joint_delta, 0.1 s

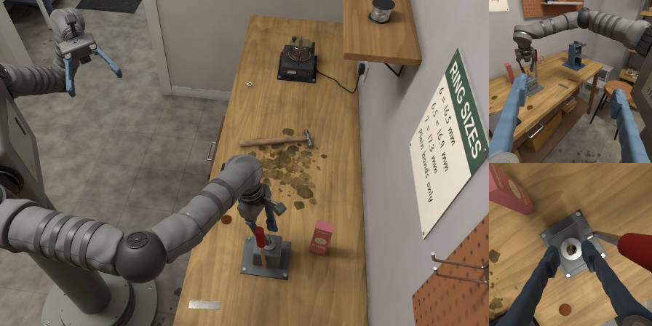R joints 100 47 -111 84 -130 93 66, 643 -399 155, 19 -28 -94, -82 -58 1, 34. L joints 29 40 6 142 -92 88 -43, 327 100 433, 9 -98 -20, -99 -6 -11, 124. Camera 349 -877 1174, 26 57 -78, 91 -41 1

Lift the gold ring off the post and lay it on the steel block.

R466498504480493466511500
